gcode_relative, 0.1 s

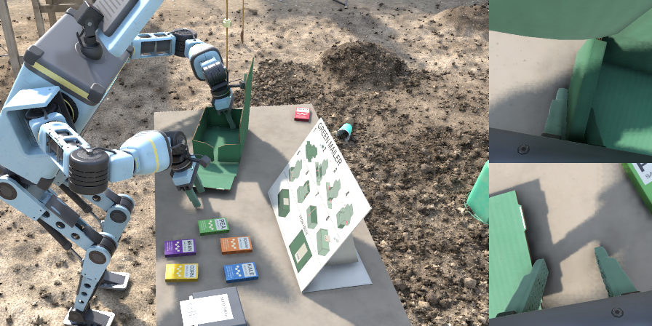R 509 -228 820, 35 4 -94, 0 -100 -5, 57. L 553 207 818, 32 -3 -95, 2 -100 4, 9. Base. Camera 817 -1610 1948, -10 81 -58, 99 13 1

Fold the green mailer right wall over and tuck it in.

T1 G91 G1 X-0.4 Y5.3 Z7.8 A1.5 B-0.1 C0.1 S60.3
T2 G91 G1 X0.0 Y0.0 Z-0.5 A0.0 B0.0 C0.0 S4.9
